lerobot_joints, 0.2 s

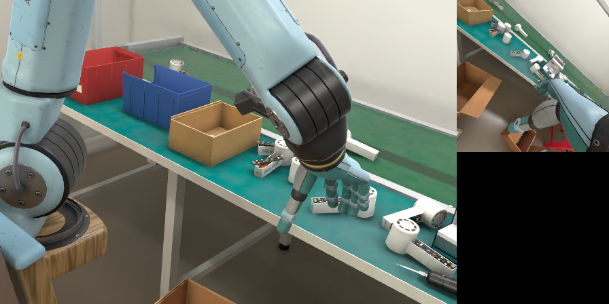R joints 50 5 -23 129 -127 -49 69, 464 -403 232, 0 0 -100, 100 0 0, 96, tips 37 0 125, 22 110 122, 4 111 125, -13 109 121, -28 104 102. Torso joints 550. Camera -132 -685 628, 72 54 -43, 64 -76 11
{"j1.pos": 50.4, "j2.pos": 5.0, "j3.pos": -23.0, "j4.pos": 128.8, "j5.pos": -126.6, "j6.pos": -48.7, "j7.pos": 69.4, "grip.pos": 99, "thumb_x.pos": 36.6, "thumb_y.pos": 0.2, "thumb_z.pos": 125.4, "index_x.pos": 21.5, "index_y.pos": 110.1, "index_z.pos": 122.5, "middle_x.pos": 3.9, "middle_y.pos": 111.4, "middle_z.pos": 125.0, "ring_x.pos": -12.6, "ring_y.pos": 108.8, "ring_z.pos": 121.2, "little_x.pos": -28.2, "little_y.pos": 104.4, "little_z.pos": 102.2, "t1.pos": 550.0}

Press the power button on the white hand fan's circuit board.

{"j1.pos": 50.4, "j2.pos": 5.0, "j3.pos": -23.0, "j4.pos": 128.8, "j5.pos": -126.6, "j6.pos": -48.7, "j7.pos": 69.4, "grip.pos": 53, "thumb_x.pos": 70.0, "thumb_y.pos": 87.8, "thumb_z.pos": 84.5, "index_x.pos": 26.6, "index_y.pos": 142.2, "index_z.pos": 98.9, "middle_x.pos": 3.9, "middle_y.pos": 149.6, "middle_z.pos": 105.3, "ring_x.pos": -16.7, "ring_y.pos": 138.8, "ring_z.pos": 103.4, "little_x.pos": -36.4, "little_y.pos": 117.1, "little_z.pos": 91.6, "t1.pos": 550.0}
